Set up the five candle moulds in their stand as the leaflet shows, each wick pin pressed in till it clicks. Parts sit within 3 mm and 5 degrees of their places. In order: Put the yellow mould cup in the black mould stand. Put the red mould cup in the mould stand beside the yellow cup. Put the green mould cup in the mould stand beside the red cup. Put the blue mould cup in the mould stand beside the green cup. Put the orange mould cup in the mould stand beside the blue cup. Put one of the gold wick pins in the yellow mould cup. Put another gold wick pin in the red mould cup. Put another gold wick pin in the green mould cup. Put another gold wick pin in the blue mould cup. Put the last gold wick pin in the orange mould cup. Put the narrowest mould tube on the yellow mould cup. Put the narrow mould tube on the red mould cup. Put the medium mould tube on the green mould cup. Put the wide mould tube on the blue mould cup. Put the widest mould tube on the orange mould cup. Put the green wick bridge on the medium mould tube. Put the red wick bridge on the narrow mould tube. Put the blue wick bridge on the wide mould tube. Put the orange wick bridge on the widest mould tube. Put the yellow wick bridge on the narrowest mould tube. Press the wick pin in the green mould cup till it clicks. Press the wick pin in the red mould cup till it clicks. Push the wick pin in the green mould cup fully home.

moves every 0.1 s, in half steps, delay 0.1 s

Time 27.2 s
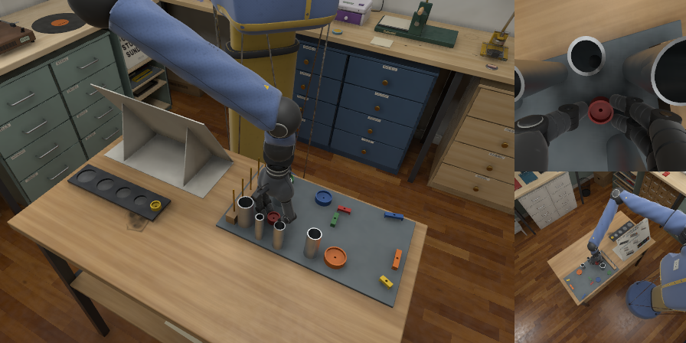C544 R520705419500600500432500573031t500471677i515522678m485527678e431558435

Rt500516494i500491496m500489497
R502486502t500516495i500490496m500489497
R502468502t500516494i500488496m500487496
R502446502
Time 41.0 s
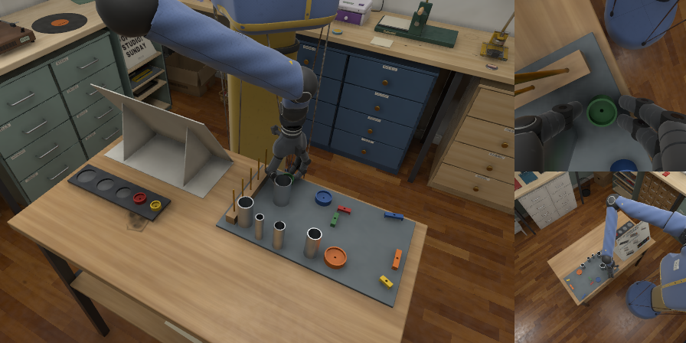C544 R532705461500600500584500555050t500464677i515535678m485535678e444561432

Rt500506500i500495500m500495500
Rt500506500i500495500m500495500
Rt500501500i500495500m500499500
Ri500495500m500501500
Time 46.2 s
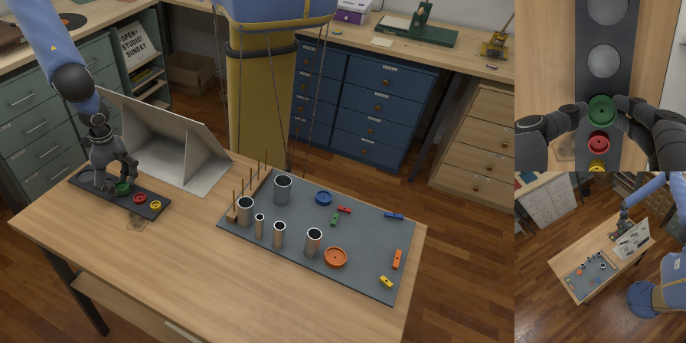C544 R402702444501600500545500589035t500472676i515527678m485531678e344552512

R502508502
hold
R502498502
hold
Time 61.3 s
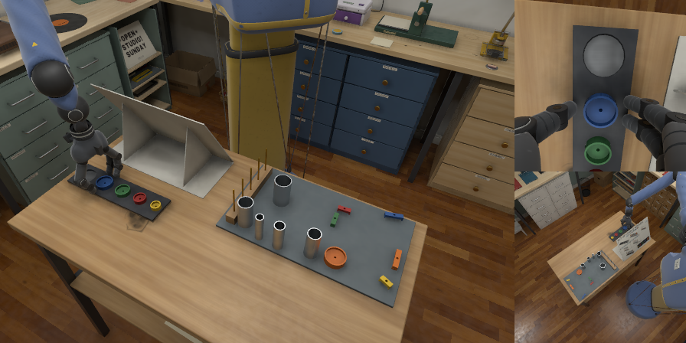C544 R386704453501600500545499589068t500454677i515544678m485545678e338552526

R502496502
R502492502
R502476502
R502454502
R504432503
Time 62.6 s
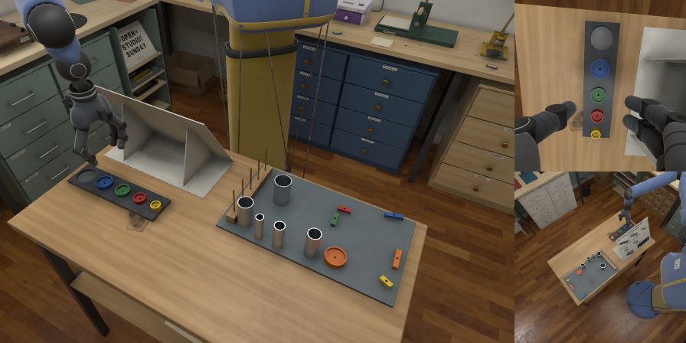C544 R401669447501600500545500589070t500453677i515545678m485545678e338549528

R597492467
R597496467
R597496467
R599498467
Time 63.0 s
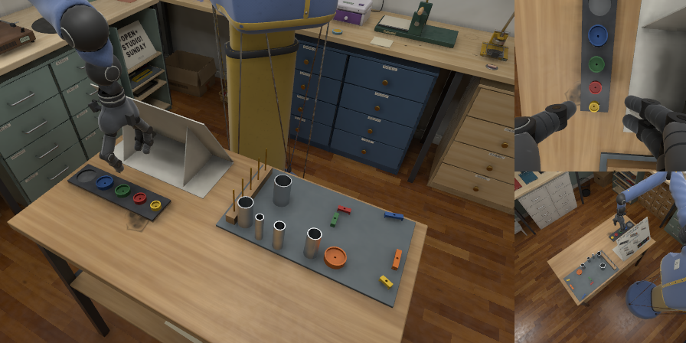C544 R422667439501600500545499589070t500453677i515545678m485545678e346549508

R597500469
R597498467
R597496467
R597498467
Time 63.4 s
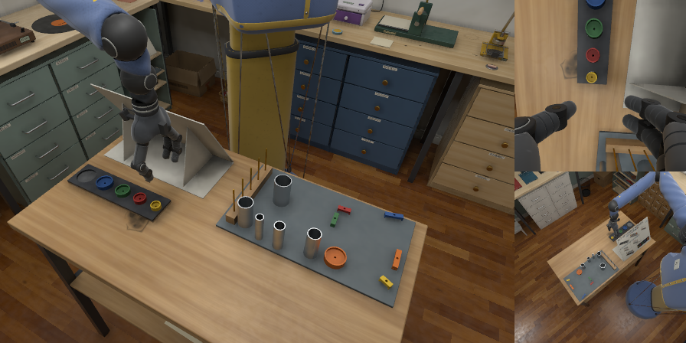C544 R443668431501600501545499589070t500453677i515545678m485545678e358550487

R597500467
R597498467
R597496467
R595498467
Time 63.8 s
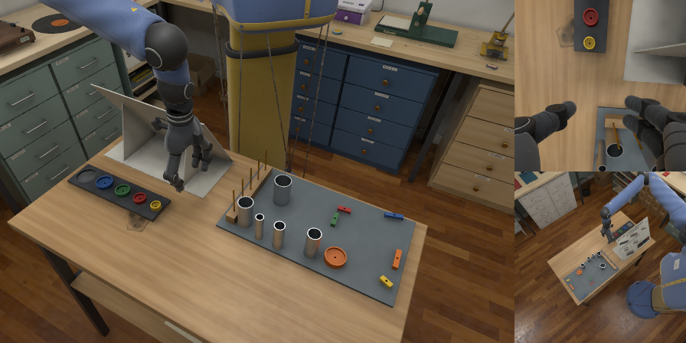C544 R465668423501600501545499589070t500453677i515545678m485545678e373551470

R595498467
R595498467
R597498467
R597498469
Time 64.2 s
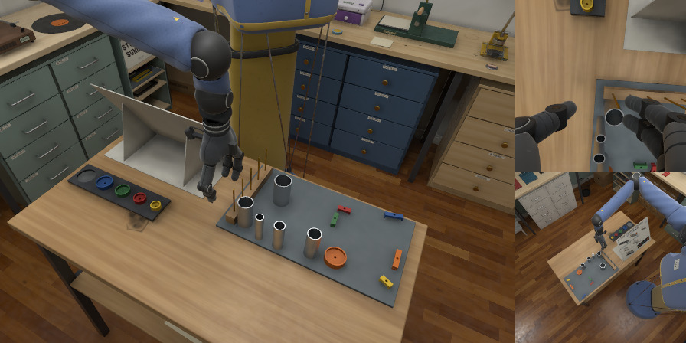C544 R486668414501600501545499589070t500453677i515545678m485545678e391553455

R597498469
R597498467
R595498467498500502500
R595498467e610430451
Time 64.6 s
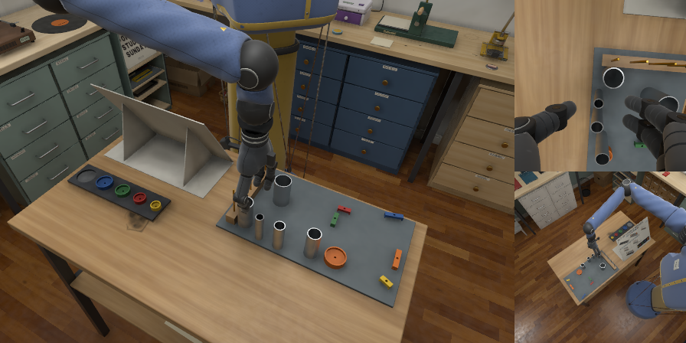C544 R508669407501600501545499589070t500453677i515545678m485545678e410555443

R597498467e611428455
R602494464e608462463
R599500467
R593506467e600486476
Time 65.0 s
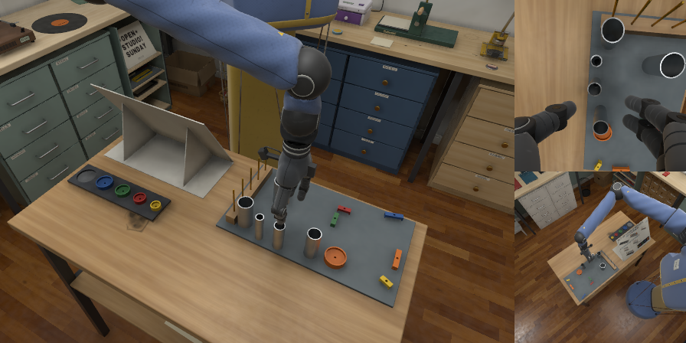C544 R530669399500600501545500589070t500453677i515545678m485545678e435546434

R591516468e604492480
R589528470e599520485
R580548475
R559562480
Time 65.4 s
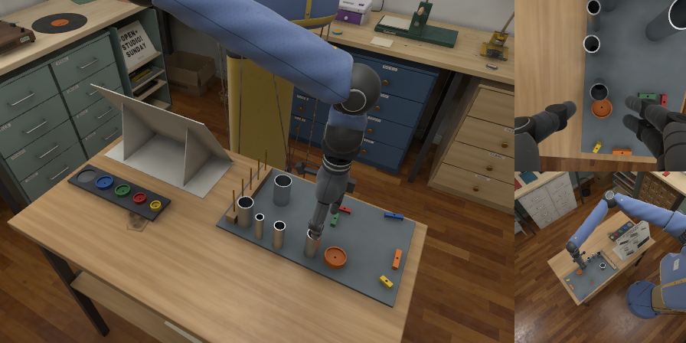C544 R550674391500600501545499589070t500453677i515545678m485545678e458546429

R538574489
R517564496
R504548503
R497524504
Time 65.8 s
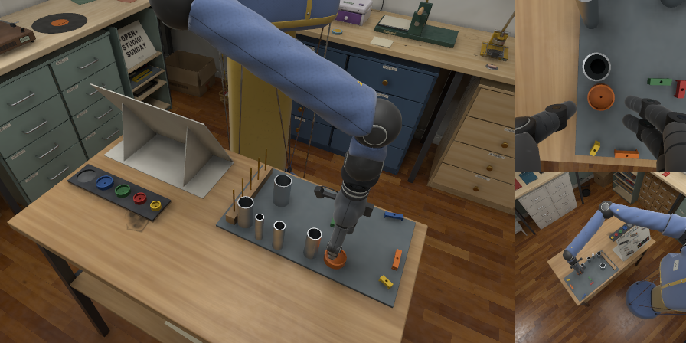C544 R560689387500600501545499589070t500453677i515545678m485545678e470556429

R499506504
hold
hold
R502516502
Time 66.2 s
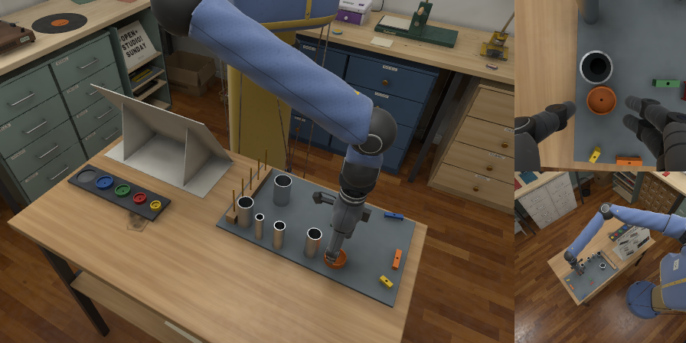C544 R560692387500600500545500589070t500453677i515545678m485545678e470558429

R504534503e518522502
R504542503
R504540503
R501534504
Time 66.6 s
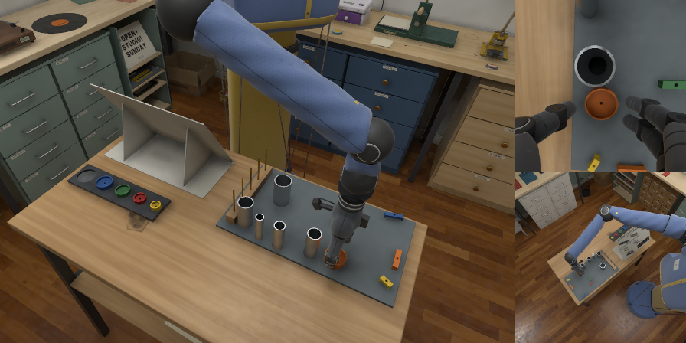C544 R560699387500600500545500589070t500453677i515545678m485545678e473562429

R499522504
R500508502
hold
R501498504
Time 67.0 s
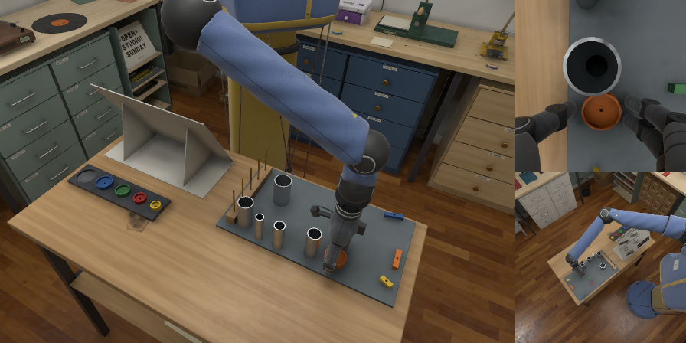C544 R560705387500600500545500589070t500453677i515545678m485545678e474566430

hold
hold
hold
Rt500505500i500495500m500495500
hold
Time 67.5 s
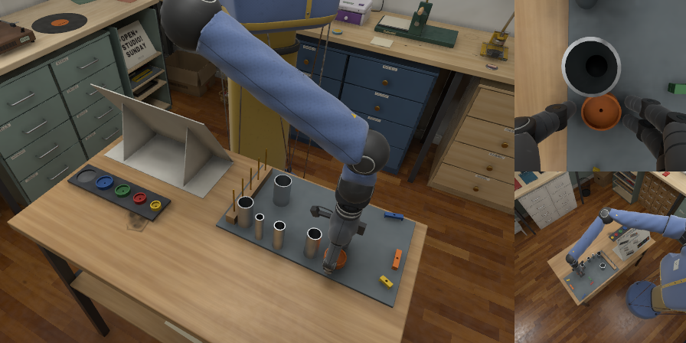C544 R560705387500600500545500589069t500453677i515545678m485545678e474566430

Rt500505500i500495500m500495500
Rt500505500i500495500m500495500
Rt500505500i500495500m500495500
Rt500505500i500495500m500495500
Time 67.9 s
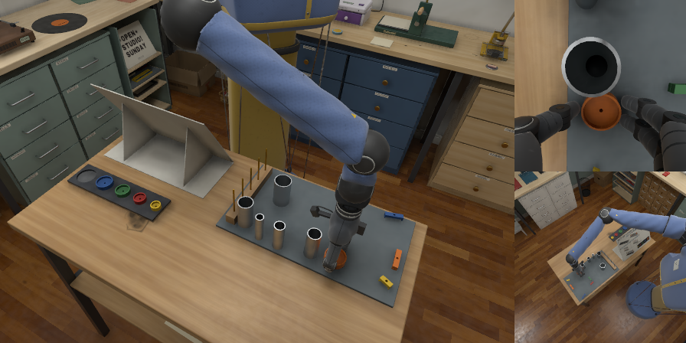C544 R560705387500600500545500589057t500460677i515539678m485539678e474566430

Rt500505500i500495500m500495500
Rt500499500i500495500m500499500
Rt500501500i500499500
Rt500510497i500494498m500492498
Rt500521494i500488496m500485496
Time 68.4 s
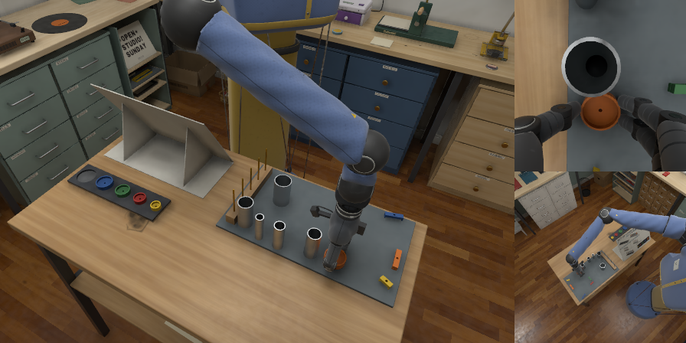C544 R560705387500600500545500589053t500461677i515535678m485537679e474566430

Rt500527492i500481495m500480495
R502486502
R502468502m500480495
R502444502
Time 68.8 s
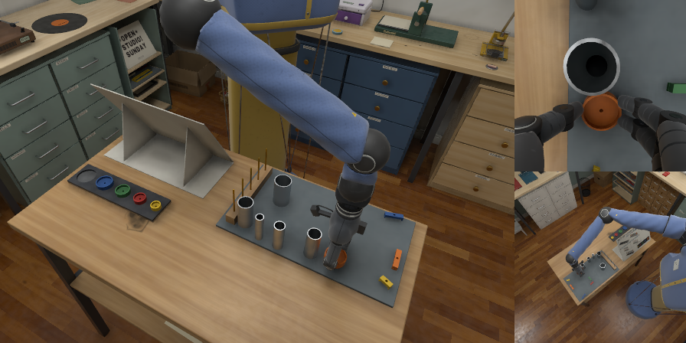C544 R560703387500600500545500589049t500464676i515534678m485537678e473565430

R500424502
R497410504e489448494
R491402507e482440496
R478402513
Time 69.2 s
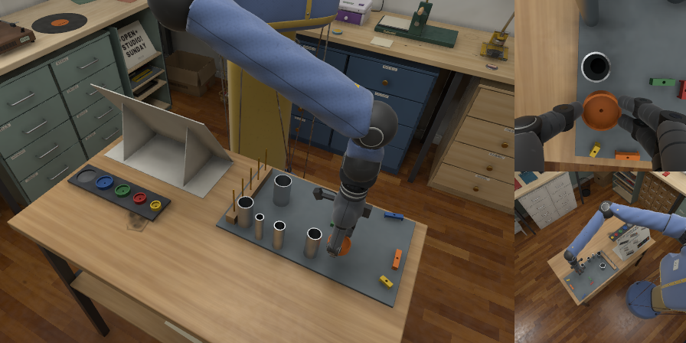C544 R559686388500600499545500589049t500464676i515534678m485537678e469556429

R463406517
R442422524
R427440530
R414464537
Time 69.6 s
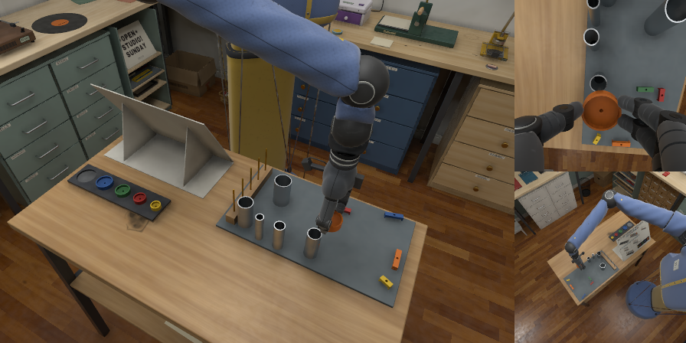C544 R549668392501600499545501589049t500464676i515534678m485537678e456543429

R408482538e411488518
R406496539e408494522
R406502539e412498524
R406506539
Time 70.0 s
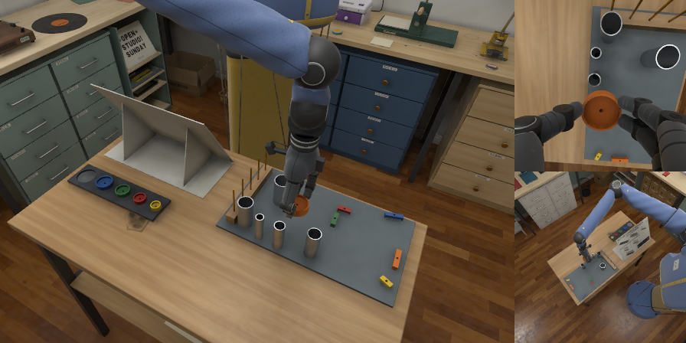C544 R528665400501600499545500589049t500464676i515534678m485537678e435540434

R406508539
R405508541
R408506538
R408506540e415504543
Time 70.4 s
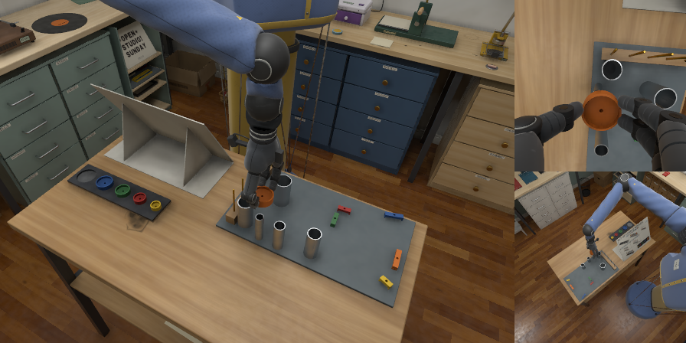C544 R507667408500600499545500589049t500464676i515534678m485537678e414540441

R406506539e415500547
R406506539
R408506540
R406508539
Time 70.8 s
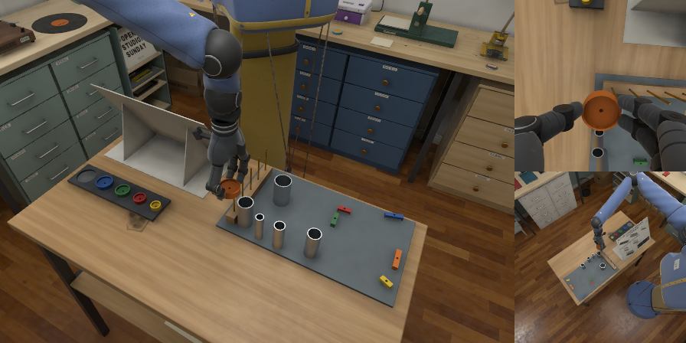C544 R485669416501600500545500589049t500464676i515534678m485537678e395541452

R406506537
R408506540
R408506540
R406506539
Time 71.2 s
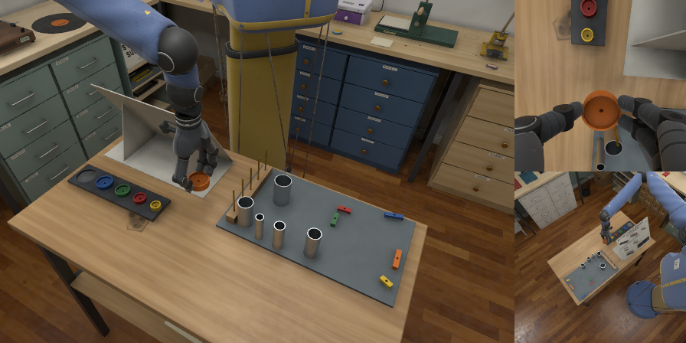C544 R464671424501600500545500589049t500464676i515534678m485537678e376543466

R406506539e433504577
R408506540e437504578
R408506540e436510584
R406506539e440512586
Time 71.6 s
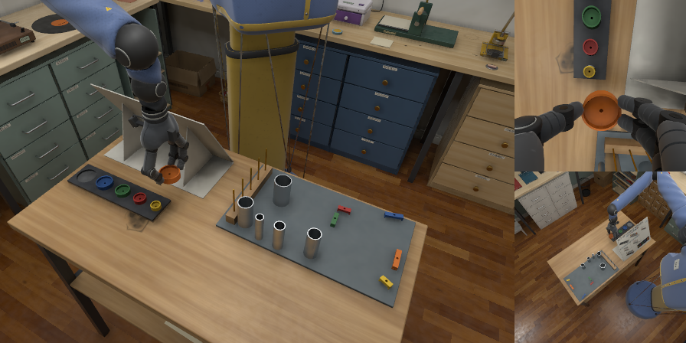C544 R443673433501600500545500589049t500464676i515534678m485537678e360545484

R406506539
R406506539
R408506540
R406506539
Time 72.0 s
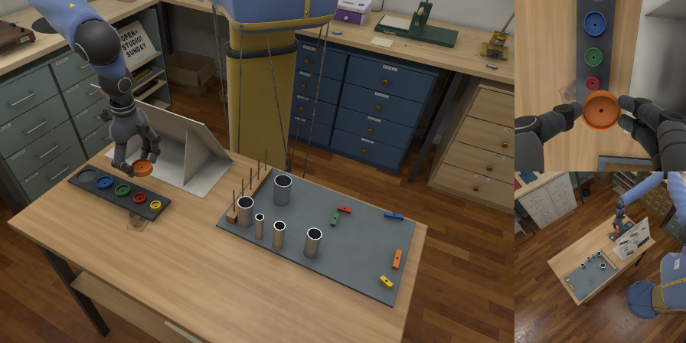C544 R421675441501600500545500589049t500464676i515534678m485537678e347547504

R406506537
R408506538
R408506540
R408508540e478518588
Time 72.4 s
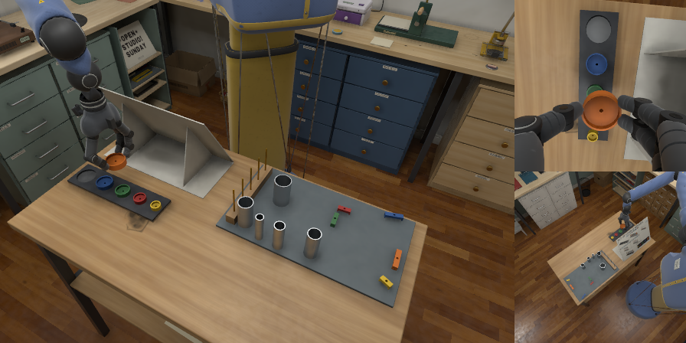C544 R400677449501600500545500589049t500464676i515534678m485537678e339550526

R406512539
R410518538
R412530538
R427544530
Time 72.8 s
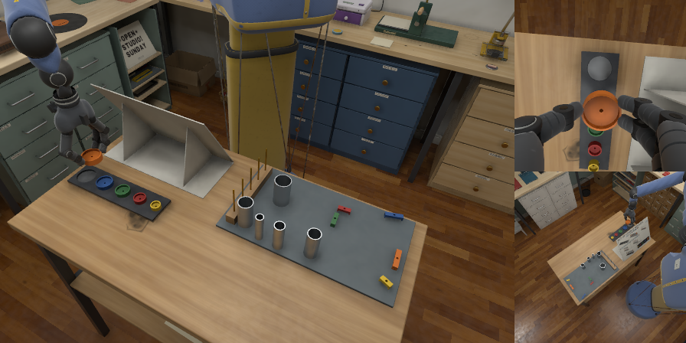C544 R379681457501600500545499589049t500464676i515534678m485537678e334553545

R442560524
R464560515e500502500
R484552510e502500484
R499534504e503496478
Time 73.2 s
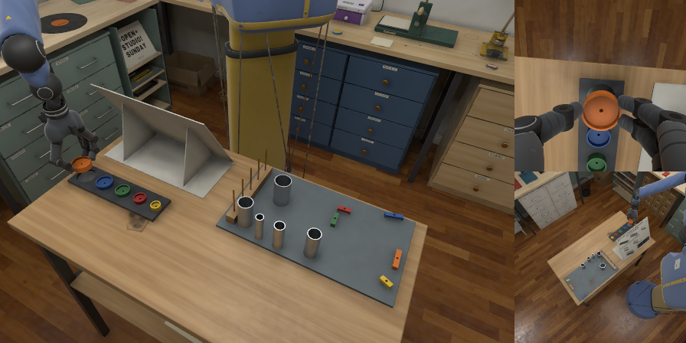C544 R367694461501600501545499589049t500464676i515534678m485537678e333553549

R501512504e502496488
hold
hold
hold
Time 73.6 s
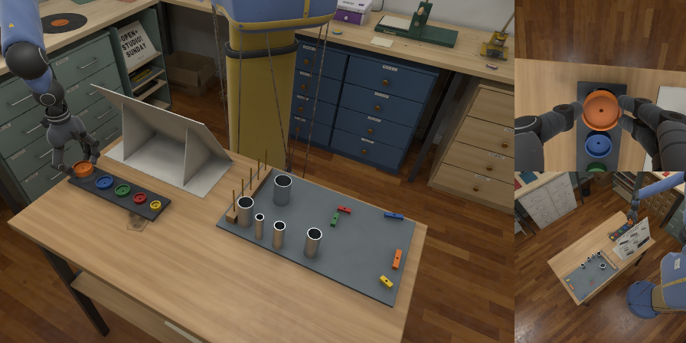C544 R367698462500600500545500589049t500464676i515534678m485537678e333553547

hold
hold
R504498499
hold
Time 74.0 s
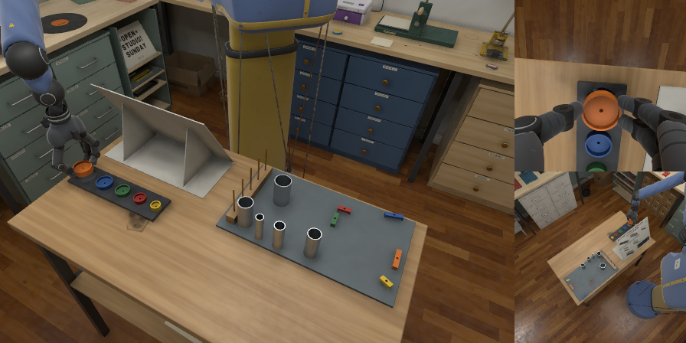C544 R367698461500600500545500589049t500464676i515534678m485537678e333553547

hold
hold
R501508504
R501520504500500498500
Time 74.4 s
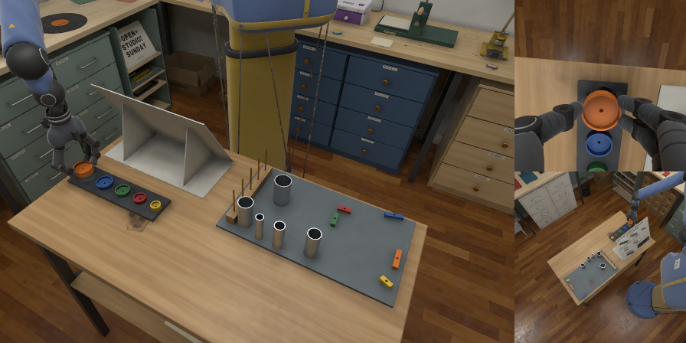C544 R367698461500600500545500589049t500464676i515534678m485536678e333553547

R502520502e503494478
R502512502e502490482
R501508504498500500500e502492486
R502508502e501496490
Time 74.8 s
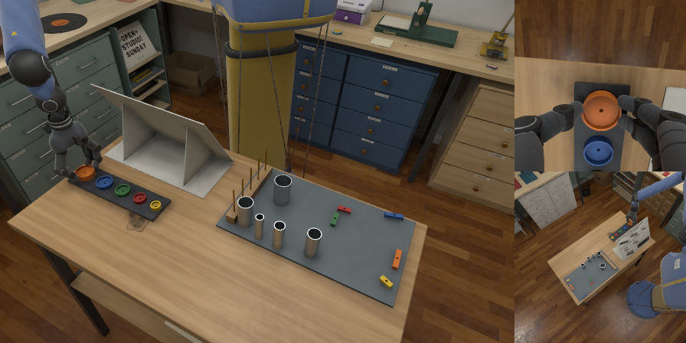C544 R368703461501600500545499589049t500464676i515534678m485537678e334552543

hold
hold
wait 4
R499496504
hold
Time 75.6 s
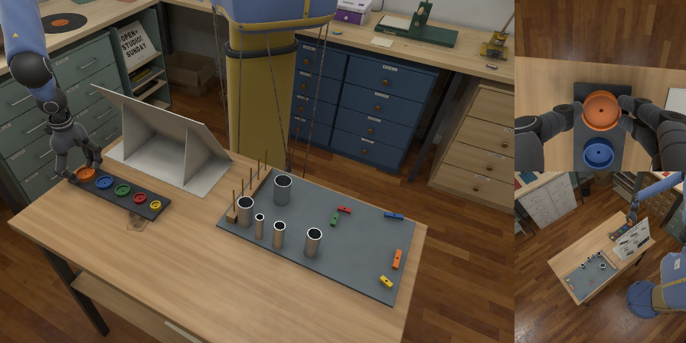C544 R368704461502600500545500589049t500464676i515534678m485537678e334551542

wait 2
Rt500512497i500490498m500489498
Rt500499500i500499500m500499500
Rt500499500i500501500m500501500
Rt500498500i500503500m500503500
Rt500498500i500504500m500504500
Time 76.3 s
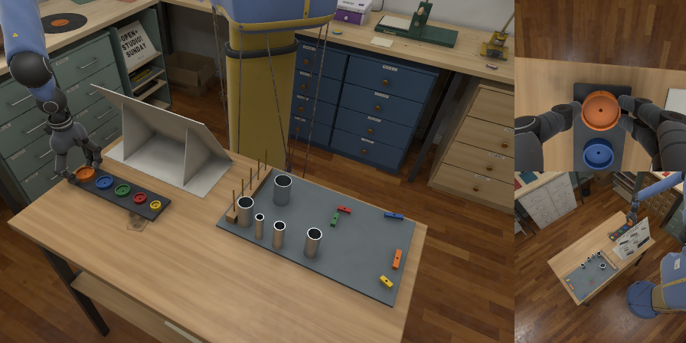C544 R367704462502600500545500589052t500462676i515535678m485537678e334551543

Rt500495500i500507500m500506500
Rt500495500m500504500
Rm500502500
hold
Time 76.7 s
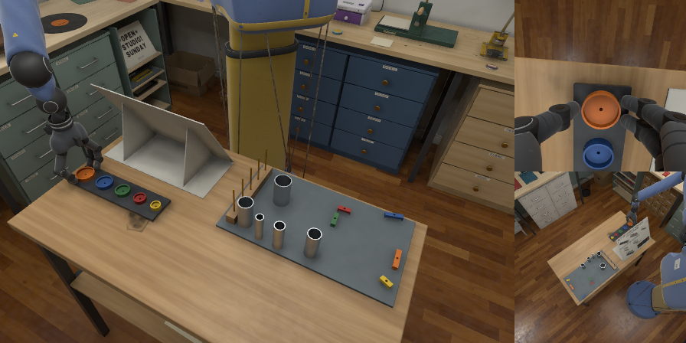C544 R367704462502600500545500589062t500458676i515541678m485543678e334551543

hold
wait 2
R502486502
R501468504
R501454504
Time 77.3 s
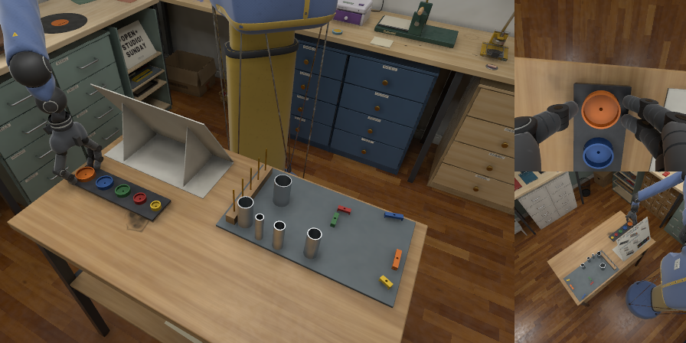C544 R367703461502600500545500589064t500456676i515542678m485543678e334551543

R503452505
R502462502
R502482500
R502494500
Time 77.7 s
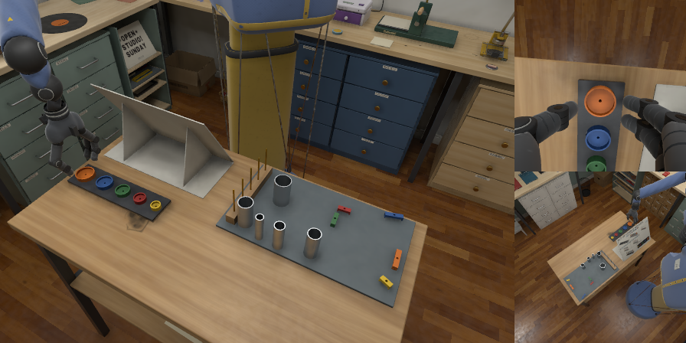C544 R367694462501600499545500589064t500456676i515542678m485543678e333550549

hold
hold
Rt500497501i500503501m500502501
Rt500487504i500514503m500514503
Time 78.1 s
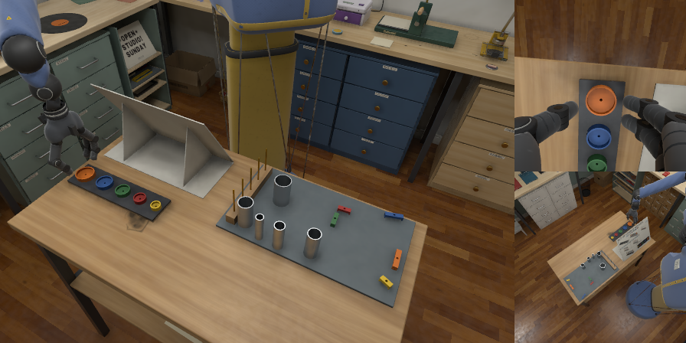C544 R367694461502600500545500589064t500456676i515542678m485543678e333550549

Rt500468504i500531503m500531503
Rt500459500i500536501m500536501
Ri500534497m500533497
Ri500521496
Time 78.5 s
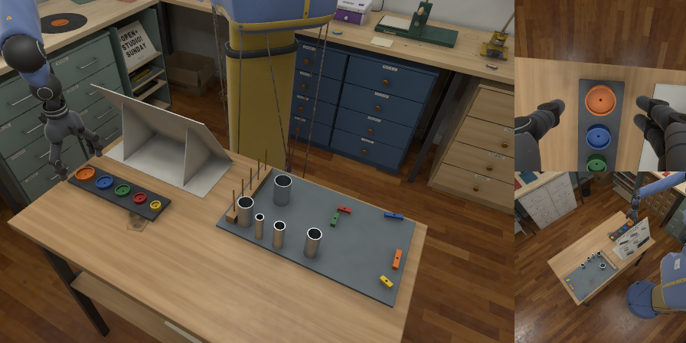C544 R367694462502600500545500589120t500427681i515570682m485570682e333550549

Rt500491497m500510497
Rt500493498
Rt500496499
R506486501502502498500t500509500i500492500m500492500
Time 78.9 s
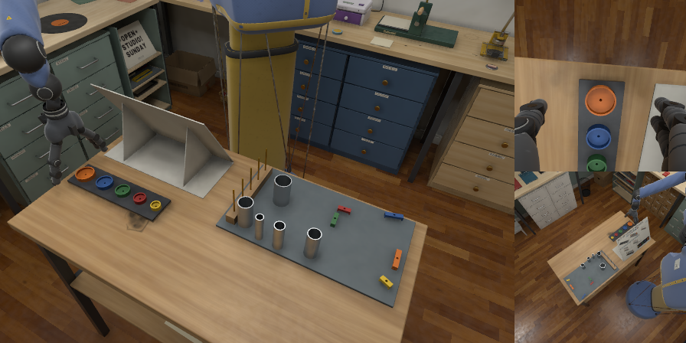C544 R367694462502600500545500589153t500408677i515590678m485589678e333550549

R512468500505506497500t500514500i500488500m500488500e502510498
R521458497507512493500i500488500m500489500
R531454492512522488500t500509499i500489499m500490499
R533460493516526484500t500507500i500489500m500489500
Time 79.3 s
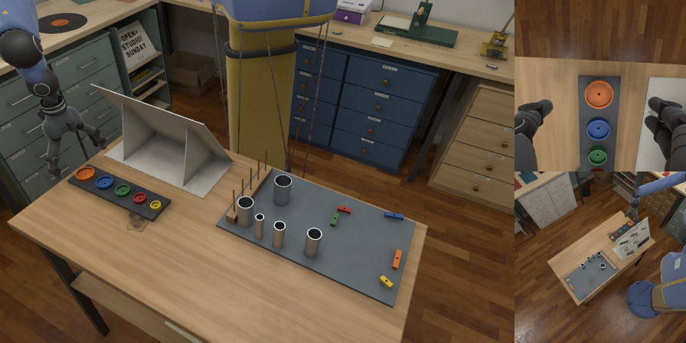C544 R370688461505600502549496587137t500419677i515579678m485578679e333551549

R536462491517526482500t500507500i500489500m500489500
R538464491518526484500t500506500i500488500m500488500
R538466491518528484500t500507500i500488500m500489500
R536468491519528482500t500507500i500488500m500489500
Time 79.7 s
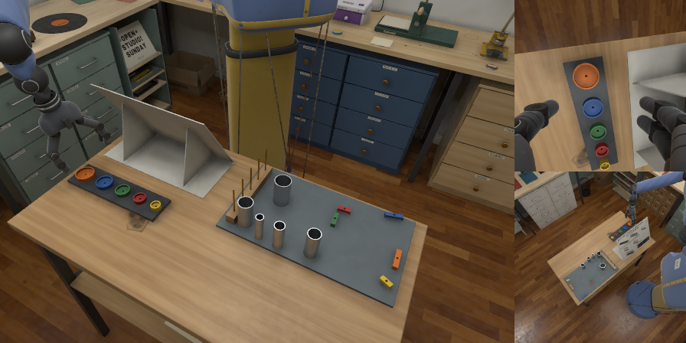C544 R378680459518598512564479574115t500428677i515565678m485566678e334551543

R535468493519526482500t500508500i500488500m500488500
R537470493518528484500t500509500i500488499m500488500
R537470493520528487500t500509500i500488494m500488496
R535470493520526487500t500509500i500488489m500488490
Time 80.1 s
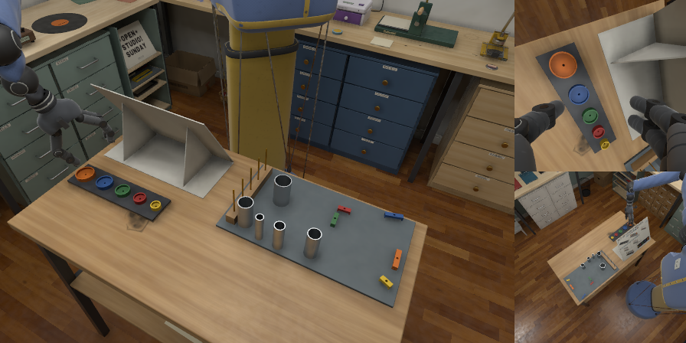C544 R386674457533592520575462554092t500437677i515551678m485552678e335550538

R535472493518526486500t500509500i500487484m500487483e505506477
R533474495518528484500t500509500i500489488m500489486
R529476494520528485500t500511493i500490493m500490492
R527480494520524485500t500512488i500490497m500490497
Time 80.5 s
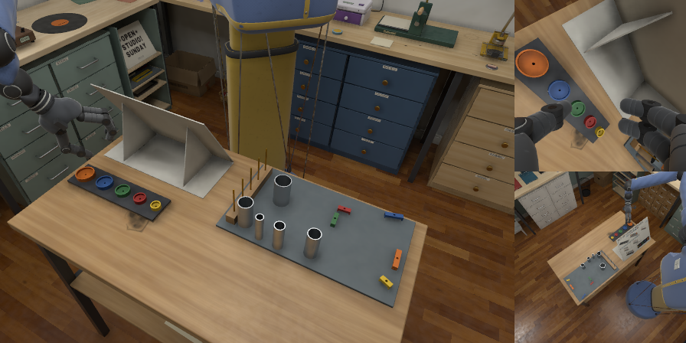C544 R394668455547585524579447530064t500448677i515534663m485535663e336551534

R527484494522522485500t500512484i500489499m500488499
R527482494523524483500t500512488i500494500m500493500
R525482493522526485500t500510493i500495500m500495500
R523484493522526487500t500507497i500496500m500496500
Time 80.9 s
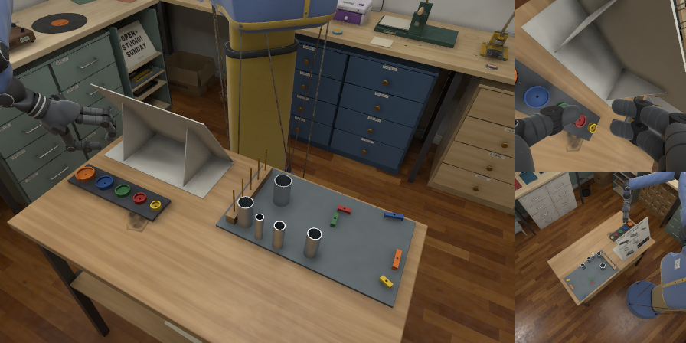C544 R400664453561574528576435505037t500464661i515523660m485523660e337551529

R525484493522524485500t500506500
R523486491520524485500t500505500
R521488491520526485500t500507500
R524490489520526485500
